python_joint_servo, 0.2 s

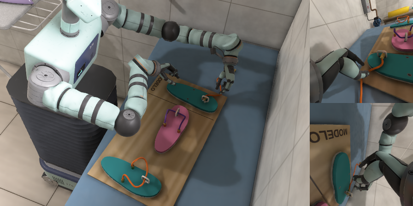R joints 94 24 -78 114 45 -81 41, 469 142 880, 76 -1 -65, 3 100 2, 17, tips 12 19 104, 13 60 106, 5 37 62. L joints 71 38 -20 49 124 -97 -3, 658 179 855, -28 -40 -87, -64 76 -14, 10, tips 12 -23 104, 13 -55 105, 5 -36 63. Torso joints 153. Base. Camera 683 -774 1874, -20 60 -78, 94 35 3
right.servo_j([1.636, 0.416, -1.369, 1.994, 0.778, -1.413, 0.715])
right.gripper.move(0.017)
right.move_thumb(0.012, 0.019, 0.104)
right.move_index(0.013, 0.060, 0.106)
right.move_middle(0.005, 0.037, 0.062)
left.servo_j([1.240, 0.660, -0.355, 0.855, 2.164, -1.697, -0.058])
left.gripper.move(0.010)
left.move_thumb(0.012, -0.023, 0.104)
left.move_index(0.013, -0.055, 0.105)
left.move_middle(0.005, -0.036, 0.063)
torso.move(0.153)
base.move(0.000, 0.000, 0.000)

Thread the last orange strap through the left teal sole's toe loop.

right.servo_j([1.610, 0.403, -1.431, 1.951, 0.693, -1.352, 0.694])
right.move_index(0.012, 0.060, 0.105)
left.servo_j([1.240, 0.663, -0.355, 0.861, 2.165, -1.698, -0.053])
left.move_thumb(0.013, -0.024, 0.104)
left.move_index(0.012, -0.056, 0.105)
left.move_middle(0.005, -0.037, 0.062)
torso.move(0.152)
